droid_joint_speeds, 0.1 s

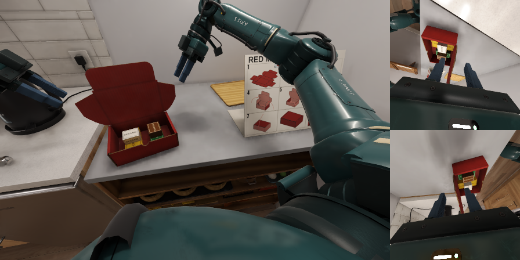R joints 102 38 -83 64 -58 91 -58, 560 -176 1086, -2 54 -84, -100 -1 2, 45. L joints 120 38 -117 66 -35 80 -68, 557 186 1084, -1 -55 -83, 100 1 -1, 46. Torso joints 339. Base. Head -24 44. Camera 104 -33 1271, 66 -29 -69, -41 -91 0

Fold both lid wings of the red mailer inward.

[-0.07, 0.03, 0.05, 0.05, -0.05, -0.02, 0.01, 0.59, -0.03, 0.04, -0.01, 0.07, -0.02, -0.06, -0.01, 0.58, 0.016, 0.000, 0.000, 0.00, 0.00, 0.00]
